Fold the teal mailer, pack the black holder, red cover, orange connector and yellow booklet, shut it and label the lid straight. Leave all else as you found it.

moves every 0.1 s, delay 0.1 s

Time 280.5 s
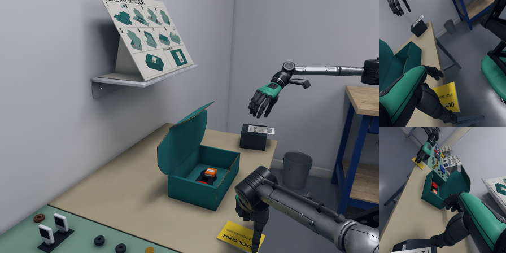C522 R574589505469595493440475424076t515501625i521592626m504593626r487593622l472594608e683545511 L544622380501600499464500407093t515507624i524400625m506400625r490460566l479461560e567552287

hold
hold
L501500500500500500500
hold
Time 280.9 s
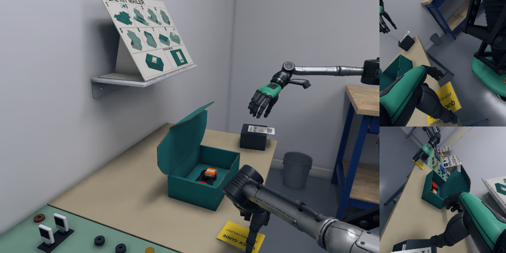C522 R574589505469595493440475424076t515501625i521592626m504593626r487593622l472594608e683545511 L544623380500600500450500414093t515507624i524400625m506400625r490460566l479461560e565553288

L500501500
L500510499500498500500
L501519497500496500500
L502521497
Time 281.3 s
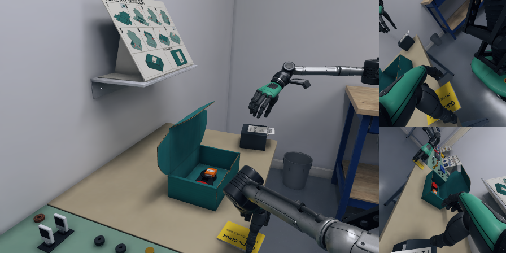C522 R574589505469595493440475424076t515501625i521592626m504593626r487593622l472594608e683545511 L544625380501600500451500413093t515507624i524400625m506400625r490460566l479461560e566554288

L500516498500498501500
L500509500
hold
hold
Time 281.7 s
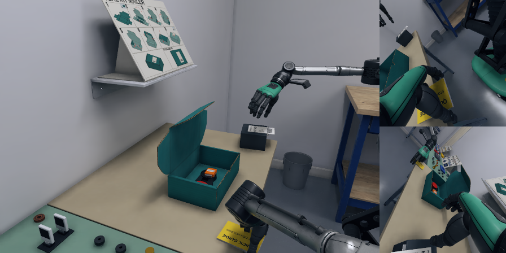C522 R574589505469595493440475424076t515501625i521592626m504593626r487593622l472594608e683545511 L544631379500600500453500412093t515507624i524400625m506400625r490460566l479461560e566555289

hold
Lt500497500i500504500m500503500
Lt500491500i500510500m500509500
Lt500488500i500513500m500513500
Lt500488500i500513500m500512500
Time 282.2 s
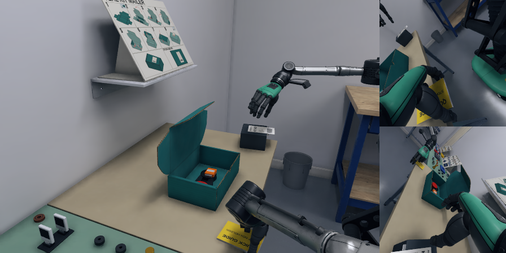C522 R574589505469595493440475424076t515501625i521592626m504593626r487593622l472594608e683545511 L544631379500600500453500412084t515503624i523405625m506403625r490460566l479461560e566555289

Lt500488500i500506500m500512500
Lt500497500i500502500m500500501
Lt500491500i500505500m500501500r500500498l500500498
Lt501487500i499509500m500502499r500500497
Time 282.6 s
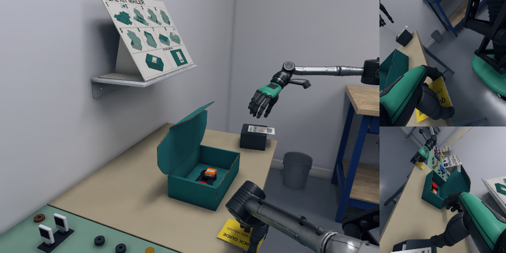C522 R574589505469595493440475424076t515501625i521592626m504593626r487593622l472594608e683545511 L544631379500600500453500412064t515493624i524413625m506415626r490460566l479461560e566555289

Lt501485499m500505498l501500497
Lt502482499i499513500m500508499r500500497
Li499514499r500500497l501499497
hold
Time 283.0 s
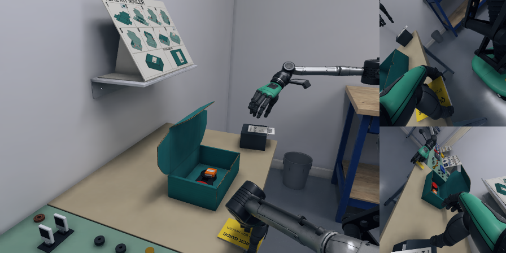C522 R574589505469595493440475424076t515501625i521592626m504593626r487593622l472594608e683545511 L544631379500600500453500412059t515491624i524414625m506419624r491460563l479461557e566555289

Lt502482499m500503500r499500497l500500498
Lt502481498i499512500l500500498
Lr500499497l500500498
hold
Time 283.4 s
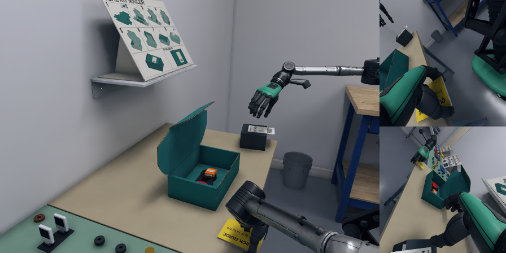C522 R574589505469595493440475424076t515501625i521592626m504593626r487593622l472594608e683545511 L544631379500600500453500412058t515491625i524416625m506420625r490460559l479460553e566555289

Lr500499498l500499498
hold
hold
Lr499499499l500499499
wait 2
L500499500
L500494500
L500487500
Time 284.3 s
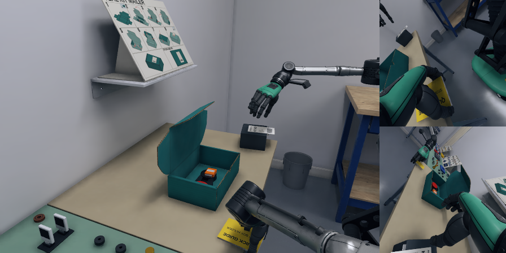C522 R574589505469595493440475424076t515501625i521592626m504593626r487593622l472594608e683545511 L544631379500600500453500412058t515491624i524415625m506420625r490458556l478458551e566555289

L500476500
L500470500
L500477500
hold
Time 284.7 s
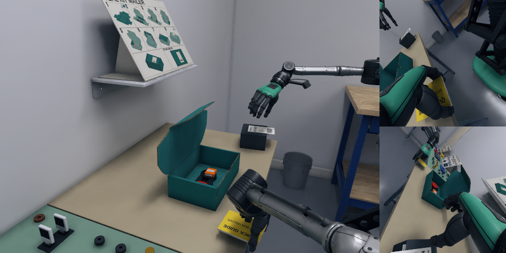C522 R574589505469595493440475424076t515501625i521592626m504593626r487593622l472594608e683545511 L544623379500600500453500412058t515491624i524415625m506420625r490458556l478458551e567553287

hold
hold
L496490512501489500500
L492480524501478500500
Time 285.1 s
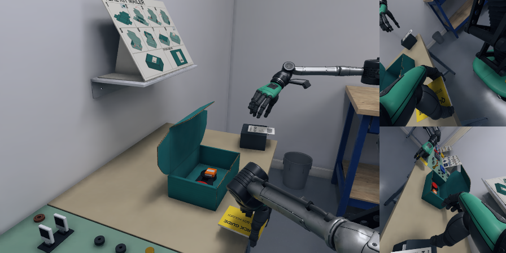C522 R574589505469595493440475424076t515501625i521592626m504593626r487593622l472594608e683545511 L544621379500600500453500412058t515491624i524415625m506420625r490458556l478458551e567552287

L489474533502473501500e493494506
L489476535502473501500
L490477537502472501500
L490479539502472500500
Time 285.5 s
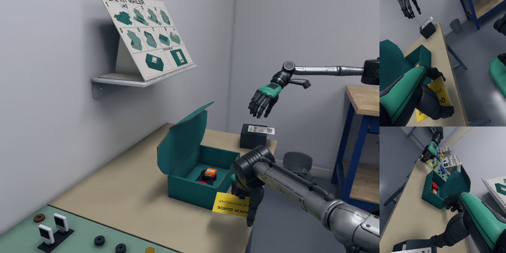C522 R574589505469595493440475424076t515501625i521592626m504593626r487593622l472594608e683545511 L540612390499600501485501401058t515491624i524415625m506420625r490458556l478458551e565551289

L489481542502472500500
L488484545501472500500
L487487547501472500500
L486490548500472500500e475503546
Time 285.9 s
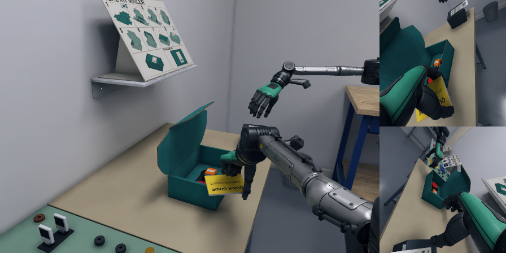C522 R574589505469595493440475424076t515501625i521592626m504593626r487593622l472594608e683545511 L535604409499600502528502404058t515491624i524415625m506420625r490458556l478458551e554552303

L485494548500472500500e477503553
L484497549500472500500e480502558
L484501548500471499500e484503561
L483502548499471500500
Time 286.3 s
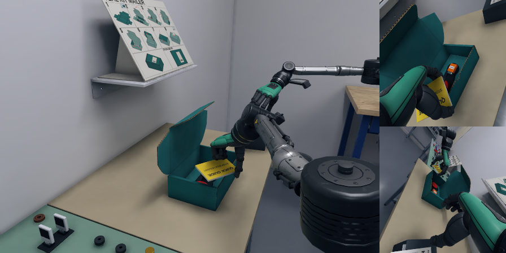C522 R574589505469595493440475424076t515501625i521592626m504593626r487593622l472594608e683545511 L530602426499600502559502419058t515491624i524415625m506420625r490458556l478458551e547552320

L483504548499472500500
L484506546499473500500
L488517538499477500500
L491530528499482501500
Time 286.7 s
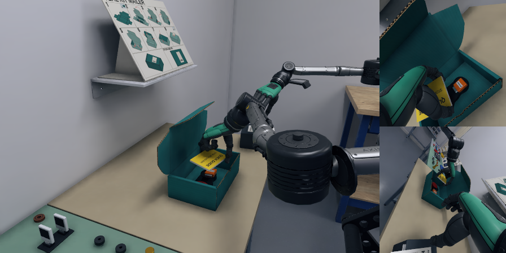C522 R574589505469595493440475424076t515501625i521592626m504593626r487593622l472594608e683545511 L523603446501600501585500447058t515491624i524415625m506420625r490458556l478458551e545554346

L495541515500490501500
L498543505500496501500e507517512
L500535499e504512504
L500522498
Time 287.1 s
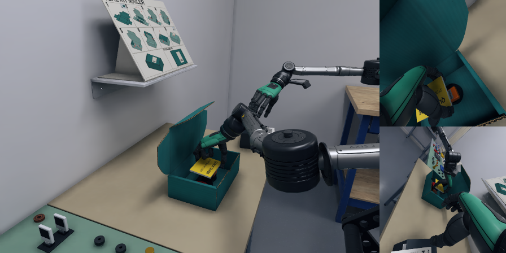C522 R574589505469595493440475424076t515501625i521592626m504593626r487593622l472594608e683545511 L521619454500600500593500462058t515491624i524415625m506420625r490458556l478458551e548561358

L500510499
hold
hold
hold
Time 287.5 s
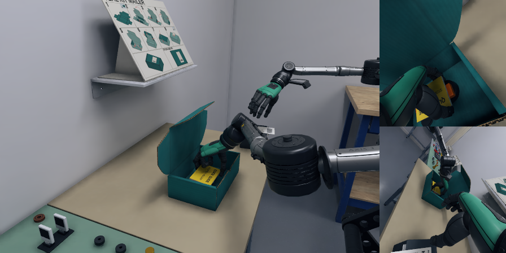C522 R574589505469595493440475424076t515501625i521592626m504593626r487593622l472594608e683545511 L521623454500600500593500462058t515491624i524415625m506420625r490458556l478458551e549562358

L500501499t502491500i499507500m500502500r500499500
L500503499t500499500i500501500m500501500r500500499
Lt500501500i500499500m500499500r500501500
Lt500501500i500498500m500498500r500501500
Lt500501500i500498500m500497500
